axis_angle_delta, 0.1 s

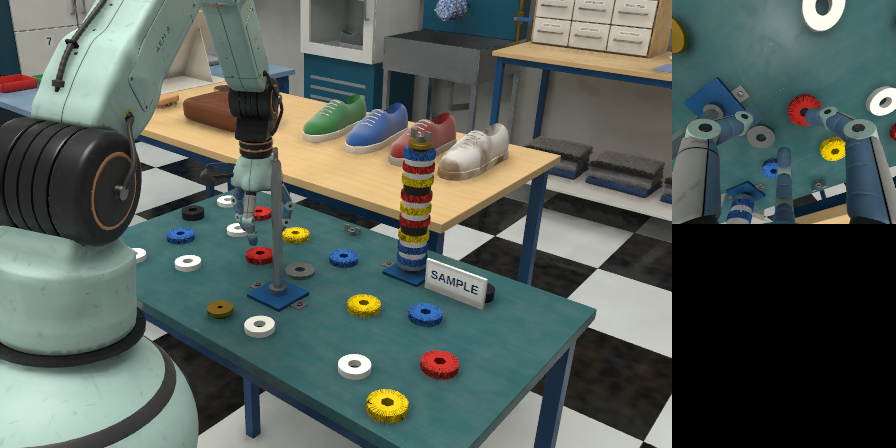R 450 221 82, 1 0 -100, 87 49 1, 57, tips 0 -37 147, 31 18 146, -31 18 147. Base. Camera -340 -626 612, 70 58 -41, 65 -76 2

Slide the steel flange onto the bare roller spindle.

position: 0.4 -0.9 -0.5; rotation: 0.00 0.00 -1.00 5.0; gripper: 7.6; thumb: 0.0 -0.8 0.0; index: 0.9 0.6 0.0; middle: -0.9 0.5 0.0
base: 0.0 0.0 0.0
